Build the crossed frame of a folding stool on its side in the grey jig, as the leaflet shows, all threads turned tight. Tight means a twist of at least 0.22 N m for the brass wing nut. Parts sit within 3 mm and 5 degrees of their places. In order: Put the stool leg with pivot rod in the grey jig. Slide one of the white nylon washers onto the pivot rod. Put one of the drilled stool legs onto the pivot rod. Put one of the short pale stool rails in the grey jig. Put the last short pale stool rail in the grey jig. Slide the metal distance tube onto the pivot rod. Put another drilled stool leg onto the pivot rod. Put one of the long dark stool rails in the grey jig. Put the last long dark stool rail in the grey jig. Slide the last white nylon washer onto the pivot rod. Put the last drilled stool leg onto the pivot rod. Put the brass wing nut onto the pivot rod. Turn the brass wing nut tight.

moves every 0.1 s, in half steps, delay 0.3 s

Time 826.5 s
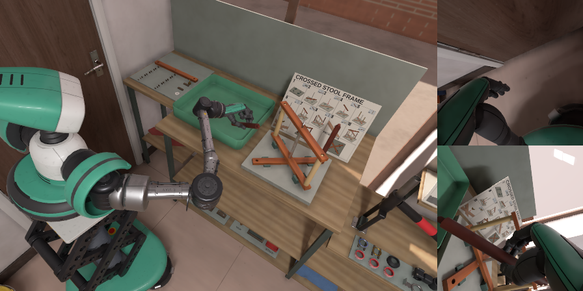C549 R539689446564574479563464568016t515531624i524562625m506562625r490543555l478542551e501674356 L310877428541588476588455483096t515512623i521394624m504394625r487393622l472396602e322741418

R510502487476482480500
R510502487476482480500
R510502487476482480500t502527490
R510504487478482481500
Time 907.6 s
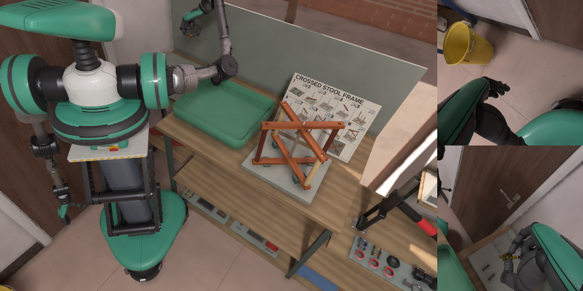C549 R476651553497600498401498513004t517532607i518559609m506544563r490542556l478542551e516650489 L322846421545588512574455550096t515512623i521394624m504394625r487393622l472396602e336710426

Re513470483
Re511472483
R503498501e510472486
Re508474487
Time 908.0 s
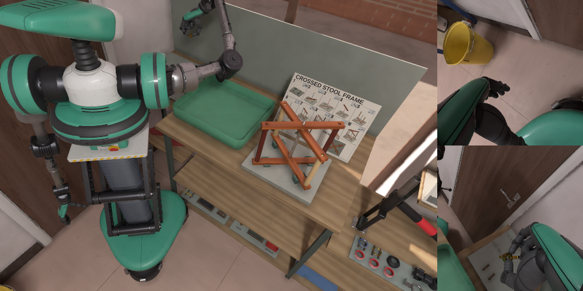C549 R476651553498600497401498513004t517532607i518559609m506544563r490542556l478542551e519643485 L322846421545588512574455550096t515512623i521394624m504394625r487393622l472396602e336710426

R500498500502502499500e506476487
Re507478489
R500498500e503480490
Re502488495
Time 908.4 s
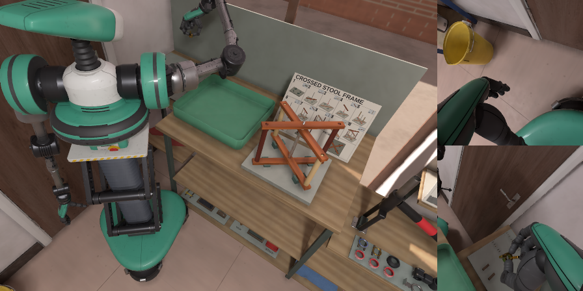C549 R476651553497600497401498513004t517532607i518559609m506544563r490542556l478542551e521637482 L322846421545588512574455550096t515512623i521394624m504394625r487393622l472396602e336710427

hold
hold
hold
B498498499
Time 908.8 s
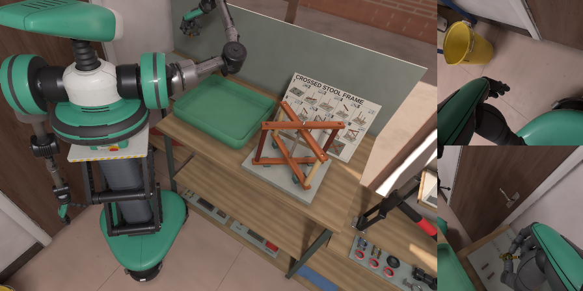C549 R476651553498600498401498514004t517532607i518559609m506544563r490542556l478542551e522633481 L322846421545588512574455550096t515512623i521394624m504394625r487393622l472396602e336710427

B496495498
B493492497
R505498496 L501498497500500500500 B490489496
B487486495
B485483494
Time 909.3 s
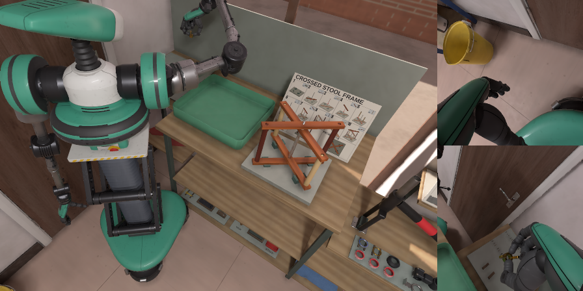C549 R476651553498600498401498514004t517532607i518559609m506544563r490542556l478542551e523633480 L322847421545588512574455550096t515512623i521394624m504394625r487393622l472396602e337710426

L500500500 B483481493
B480478492
B477476491
B475473490
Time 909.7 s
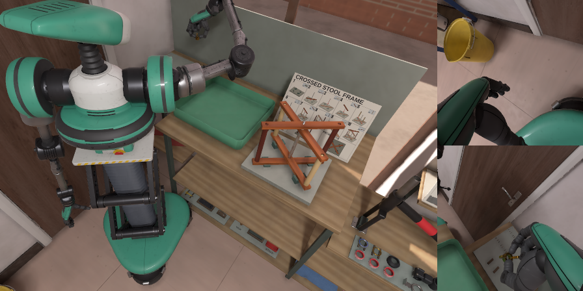C549 R484651548498600498401498515004t517532607i518559609m506544563r490542556l478542551e530633473 L328846418546588512575455549096t515512623i521394624m504394625r487393622l472396602e343710423

B474471489
B472469488
B470468487
B469466487
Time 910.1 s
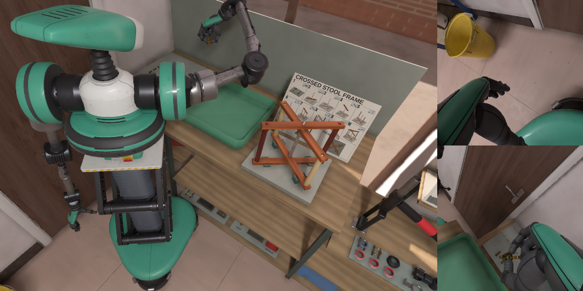C549 R500651537498600498402498518004t517532607i518559609m506544563r490542556l478542551e543633462 L340846411546588510576455547096t515512623i521394624m504394625r487393622l472396602e354710417

B468465487
B467463486
B466463486
B465462486
